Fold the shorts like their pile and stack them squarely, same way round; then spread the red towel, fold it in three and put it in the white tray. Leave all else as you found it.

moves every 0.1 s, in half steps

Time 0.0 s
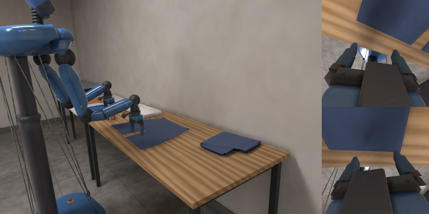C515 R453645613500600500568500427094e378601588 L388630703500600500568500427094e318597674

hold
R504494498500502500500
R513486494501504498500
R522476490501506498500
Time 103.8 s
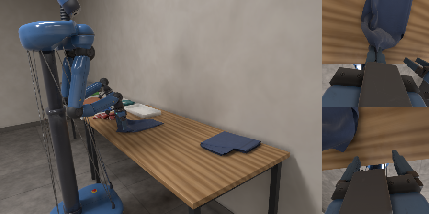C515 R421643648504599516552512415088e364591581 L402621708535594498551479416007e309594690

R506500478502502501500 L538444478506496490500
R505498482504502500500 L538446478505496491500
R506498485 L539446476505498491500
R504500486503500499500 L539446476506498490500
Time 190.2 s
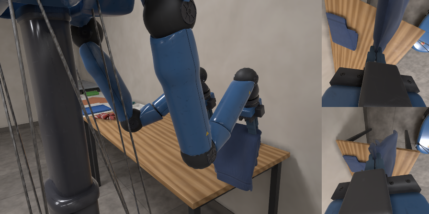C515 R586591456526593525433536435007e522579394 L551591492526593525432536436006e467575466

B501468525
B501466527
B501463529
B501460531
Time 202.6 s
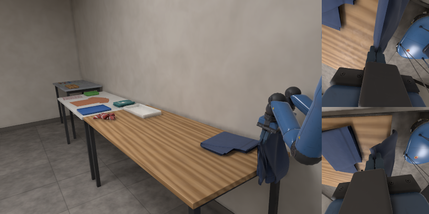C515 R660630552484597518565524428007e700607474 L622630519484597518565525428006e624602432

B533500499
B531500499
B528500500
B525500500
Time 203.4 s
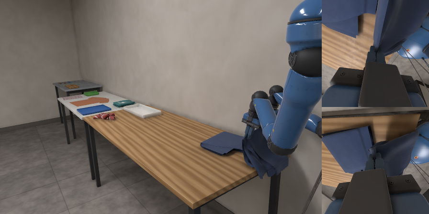C515 R648630570484597518565524427007e687607493 L611630536484597518565524428006e612601451

hold
hold
hold
hold
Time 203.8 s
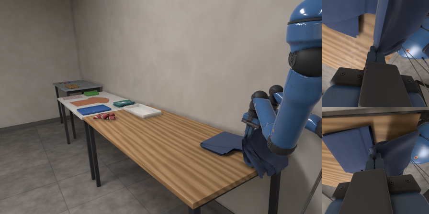C515 R648630569484597518565524428007e687607493 L611630536484597518565524428006e611601451

hold
hold
hold
hold
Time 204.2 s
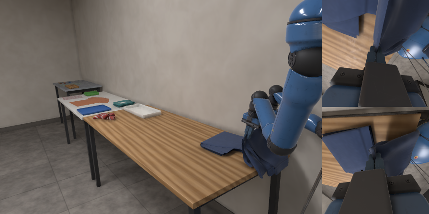C515 R648630570484597518565524428007e687607493 L611630536484597518565524428006e611601451

hold
hold
hold
hold
B502500500
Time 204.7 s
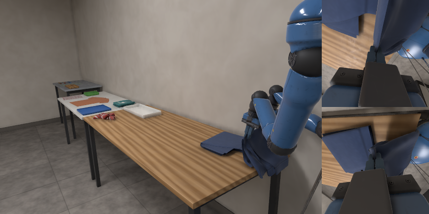C515 R648630570484597518565524428007e687607493 L611630536484597518565524428006e611601451

B507500500
B513500500
B519501500
B524501500
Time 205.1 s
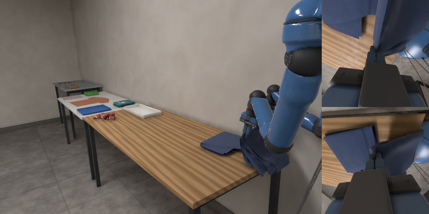C515 R646629573484597518565524428007e684607497 L608630540483597518565525428006e608601455

B528501500
B531500500
B533501500
B534501500
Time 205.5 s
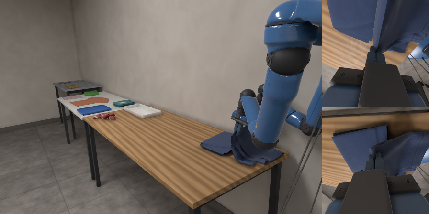C515 R637630585484597518565524428007e676607509 L600630551484597518565524428006e600601467

B534501500
B533500500
B532501500
B530501500
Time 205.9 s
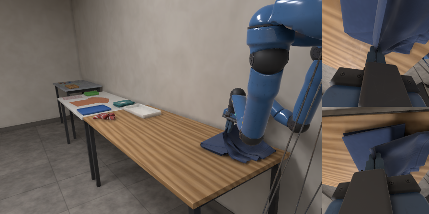C515 R629630597484597518565524428007e667607521 L591630564484597518565524428006e592601479

B526501500
B522500500
B517500500
B511500500
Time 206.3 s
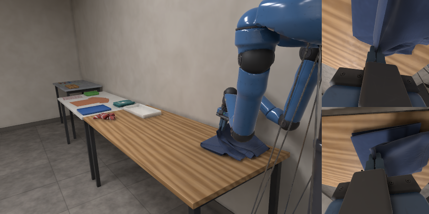C515 R623630605484597518565524428007e662607529 L586630572484597518565524428006e586601487

B505500500
hold
hold
hold
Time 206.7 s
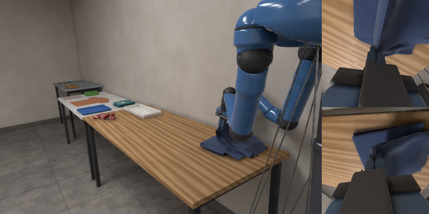C515 R622630607484597518565524428007e661607530 L585630573484597518565524428006e585601488

hold
hold
R499500506 L499500506
R498498511498498499500 L501498510498498499500
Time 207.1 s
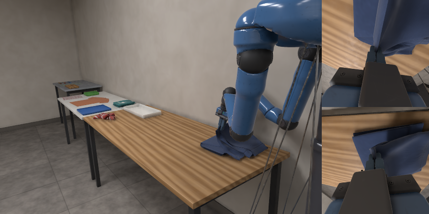C515 R622630607484597518565524428007e661607531 L585630573484597518565524428006e585601489

R498498520497496498500 L501498514498496496500
R495500525498496496500 L498500520498496496500
R494500527498496496500 L496500523498496496500
R491500527497496498500 L494500522495496497500
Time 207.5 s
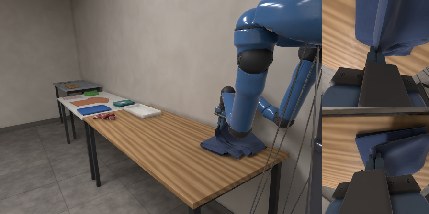C515 R621630612486598515567521429007e658605536 L584630578486598516567521429006e585599493

R488500525497496498500 L493500521495496497500
R486500524498496496500 L492500518496496495500
R487500523498496496500 L490502517496496495500
R485502522496496495500 L489502519498498496500
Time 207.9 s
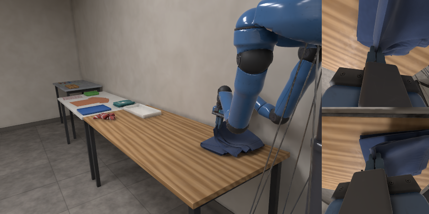C515 R618630618488599512569517430007e655603543 L582630582488599511570516430006e584596499

R485502522496498495500 L487502518498498496500
R484502521498498496500 L488504516496498495500
R487502515498498496500 L490504513498498496500
R492502509 L492502507499498497500
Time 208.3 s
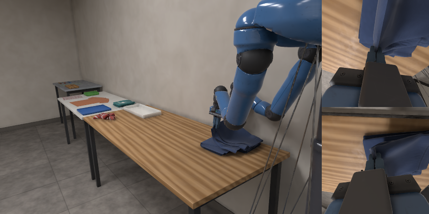C515 R615631622491599509571513431007e652600548 L580632586491599509571513431006e582593503

R496500502 L496498502
R500498500500498500500 L500498500
hold
R500498500
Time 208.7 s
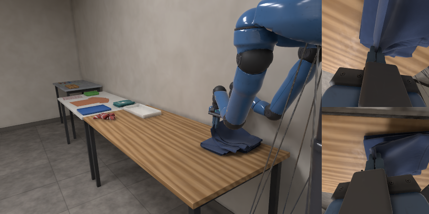C515 R615632623491599509572512431007e652599549 L579632586492599509571512431006e582592504

hold
hold
R496504502498500499500 L495504501497500498500
R493512505496502495500 L490510506495502497500
